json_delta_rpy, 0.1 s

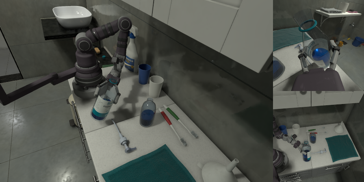R 235 -83 138, 51 -83 -20, -76 -55 36, 64. Camera 597 -366 542, -48 61 -63, 75 66 7

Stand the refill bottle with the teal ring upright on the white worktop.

{"arm": {"position": {"x": -8.0, "y": -0.9, "z": 0.3}, "rotation": {"roll": 1.8, "pitch": -1.8, "yaw": -3.3}, "grip": 0.50}}
